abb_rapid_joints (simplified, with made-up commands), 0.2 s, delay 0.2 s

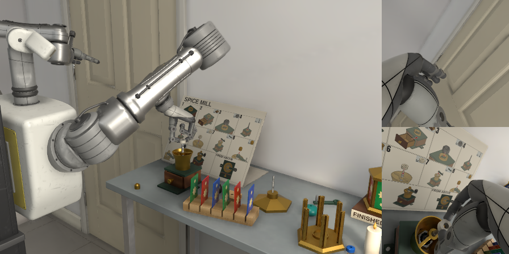R joints 120 47 -108 110 -98 78 -62, 561 -109 163, -1 -1 -100, 83 -56 0, 7, tips 17 35 122, 18 68 123, 7 48 68, -11 47 60. L joints -17 126 39 123 -127 79 -9, 576 420 405, 94 -4 -33, -5 -100 -2, 104, tips 9 10 133, 25 -112 135, 7 -113 135, -11 -113 131. Torso joints 634. Base. Camera -516 -1054 690, 73 61 -31, 64 -77 0
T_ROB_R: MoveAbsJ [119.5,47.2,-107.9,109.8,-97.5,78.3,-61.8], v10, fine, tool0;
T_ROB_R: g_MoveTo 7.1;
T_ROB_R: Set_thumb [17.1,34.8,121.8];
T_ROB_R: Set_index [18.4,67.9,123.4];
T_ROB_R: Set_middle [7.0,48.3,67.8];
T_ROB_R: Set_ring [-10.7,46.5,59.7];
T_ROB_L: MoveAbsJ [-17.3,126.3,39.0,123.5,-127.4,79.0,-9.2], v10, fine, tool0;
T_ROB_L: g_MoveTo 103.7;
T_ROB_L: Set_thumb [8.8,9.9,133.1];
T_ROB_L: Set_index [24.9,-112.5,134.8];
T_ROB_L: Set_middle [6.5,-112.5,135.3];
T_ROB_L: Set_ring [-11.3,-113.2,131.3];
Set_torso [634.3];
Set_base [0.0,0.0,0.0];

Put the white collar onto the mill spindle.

T_ROB_R: MoveAbsJ [118.7,46.4,-108.2,110.1,-98.6,78.2,-60.5], v30, fine, tool0;
T_ROB_R: g_MoveTo 0.0;
T_ROB_R: Set_thumb [17.1,41.7,119.8];
T_ROB_R: Set_index [19.3,60.3,120.3];
T_ROB_R: Set_middle [7.0,48.3,67.7];
T_ROB_R: Set_ring [-10.6,46.6,59.6];
Set_base [0.0,-0.1,0.0];
